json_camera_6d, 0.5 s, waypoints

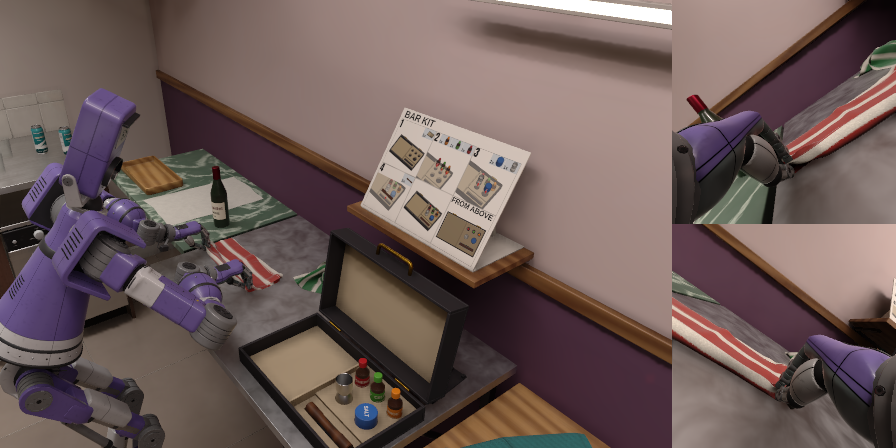R -296 191 1841, 43 59 68, 69 -70 18, 0, tips 14 39 124, 19 51 126, 4 50 125, -13 47 122. L -469 77 2048, 43 60 68, -69 70 -18, 0, tips 15 -37 124, 21 -52 125, 5 -50 126, -12 -47 122. Base. Camera 1077, 0 -88 -48
{"right": {"position": [-0.296, 0.191, 1.841], "rotation": [-0.587, -0.392, 0.708, 0.688, -0.703, 0.181], "gripper": 0.000, "thumb": [0.014, 0.039, 0.124], "index": [0.019, 0.051, 0.126], "middle": [0.004, 0.050, 0.125], "ring": [-0.013, 0.047, 0.122]}, "left": {"position": [-0.469, 0.077, 2.048], "rotation": [0.587, 0.390, -0.709, -0.687, 0.703, -0.184], "gripper": 0.000, "thumb": [0.015, -0.037, 0.124], "index": [0.021, -0.052, 0.125], "middle": [0.005, -0.050, 0.126], "ring": [-0.012, -0.047, 0.122]}, "base": [0.000, 0.000, 0.000]}

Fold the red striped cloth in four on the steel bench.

{"right": {"position": [-0.297, 0.192, 1.839], "rotation": [-0.587, -0.392, 0.709, 0.687, -0.703, 0.181], "gripper": 0.000, "thumb": [0.016, 0.039, 0.122], "index": [0.021, 0.057, 0.126], "middle": [0.004, 0.062, 0.126], "ring": [-0.014, 0.062, 0.124]}, "left": {"position": [-0.470, 0.079, 2.047], "rotation": [0.588, 0.393, -0.707, -0.686, 0.705, -0.179], "gripper": 0.000, "thumb": [0.016, -0.045, 0.121], "index": [0.021, -0.052, 0.124], "middle": [0.004, -0.053, 0.125], "ring": [-0.013, -0.055, 0.122]}, "base": [0.000, 0.000, 0.000]}
